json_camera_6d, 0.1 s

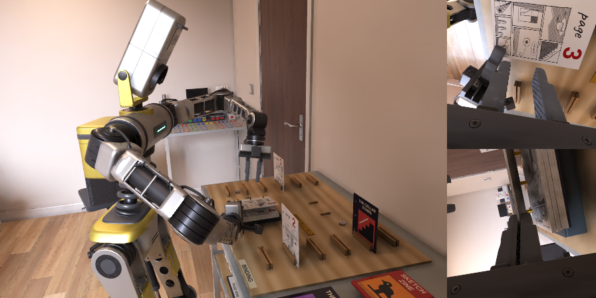R 59 212 1142, 25 -14 96, 9 99 12, 1. L 103 105 1169, -9 100 -3, 100 9 4, 26. Base. Camera 604, -5 -96 -27
{"right": {"position": [0.059, 0.212, 1.142], "rotation": [0.965, -0.052, -0.258, 0.086, 0.989, 0.123], "gripper": 0.001}, "left": {"position": [0.103, 0.105, 1.169], "rotation": [-0.041, 0.024, 0.999, 0.995, 0.089, 0.038], "gripper": 0.026}, "base": [0.000, 0.000, 0.000]}

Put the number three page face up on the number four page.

{"right": {"position": [0.060, 0.220, 1.144], "rotation": [0.965, -0.049, -0.256, 0.081, 0.990, 0.116], "gripper": 0.000}, "left": {"position": [0.123, 0.115, 1.124], "rotation": [-0.073, 0.060, 0.996, 0.997, 0.035, 0.071], "gripper": 0.026}, "base": [0.000, 0.000, 0.000]}
